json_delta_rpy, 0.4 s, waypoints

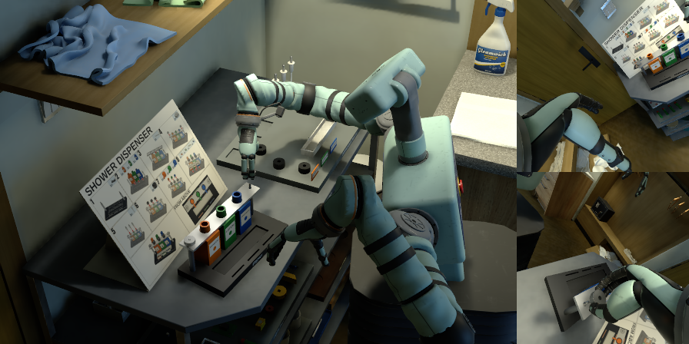R 473 -76 158, -1 -1 -100, 3 100 -1, 18, tips 13 26 104, 21 57 105, 5 56 104. L 302 384 315, 0 0 -100, -100 0 0, 81, tips 13 10 103, 18 -89 104, 3 -90 105. Base. Camera 203 1411 1329, 13 -78 -61, -99 -15 -2

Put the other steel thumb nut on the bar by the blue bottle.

{"right": {"position": {"x": 1.0, "y": 5.6, "z": -11.8}, "rotation": {"roll": 0.4, "pitch": -0.4, "yaw": -0.1}, "grip": 0.05, "thumb": {"thumb_x": 1.0, "thumb_y": 10.0, "thumb_z": -3.0}, "index": {"index_x": -1.0, "index_y": -5.0, "index_z": -1.0}, "middle": {"middle_x": 0.0, "middle_y": -5.0, "middle_z": -1.0}}, "left": {"position": {"x": -0.2, "y": -0.9, "z": 0.4}}, "base": {"forward": 0.0, "left": -0.2, "turn_left": 0.0}}
